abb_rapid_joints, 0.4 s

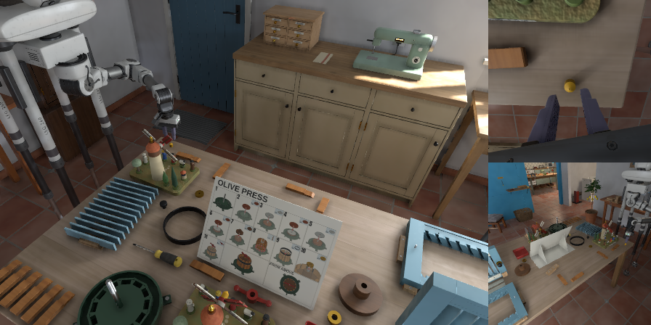R joints -103 78 99 133 105 92 44, 520 194 59, 0 0 -100, -97 -26 0, 30. Torso joints 683. Base. Camera 1405 -787 972, -33 69 -64, 89 45 2
MoveAbsJ [-103.5,77.7,99.5,133.4,105.5,91.6,44.1], vmax, fine, tool0;
g_MoveTo 29.7;
Set_torso [682.8];
Set_base [0.0,0.0,0.0];

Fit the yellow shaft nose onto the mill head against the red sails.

MoveAbsJ [-103.5,77.1,101.3,132.7,107.1,90.6,44.4], vmax, fine, tool0;
Set_base [-0.1,0.2,0.0];
